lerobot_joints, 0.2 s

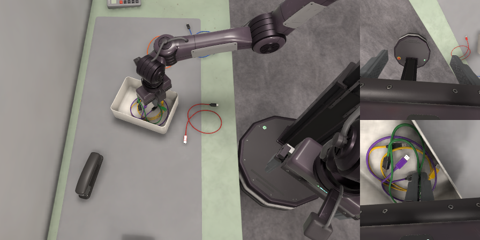R joints 10 18 42 64 -46 -81 102, 409 -532 34, 0 0 -100, -98 18 0, 3. L joints 125 -8 -114 67 -78 43 162, 508 -69 448, 0 0 -100, 0 -100 0, 110. Torso joints 931. Camera 707 -175 945, -30 -25 -92, -64 76 0
{"right_j1.pos": 10.2, "right_j2.pos": 18.0, "right_j3.pos": 42.1, "right_j4.pos": 64.3, "right_j5.pos": -46.3, "right_j6.pos": -81.2, "right_j7.pos": 101.7, "right_grip.pos": 2, "left_j1.pos": 125.1, "left_j2.pos": -7.5, "left_j3.pos": -113.7, "left_j4.pos": 67.4, "left_j5.pos": -78.1, "left_j6.pos": 42.5, "left_j7.pos": 162.0, "left_grip.pos": 100, "t1.pos": 931.2}

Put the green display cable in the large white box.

{"right_j1.pos": 9.8, "right_j2.pos": 18.0, "right_j3.pos": 41.8, "right_j4.pos": 64.2, "right_j5.pos": -46.0, "right_j6.pos": -80.6, "right_j7.pos": 101.7, "right_grip.pos": 20, "left_j1.pos": 125.0, "left_j2.pos": -7.6, "left_j3.pos": -113.7, "left_j4.pos": 67.2, "left_j5.pos": -78.1, "left_j6.pos": 42.6, "left_j7.pos": 161.9, "left_grip.pos": 100, "t1.pos": 931.2}
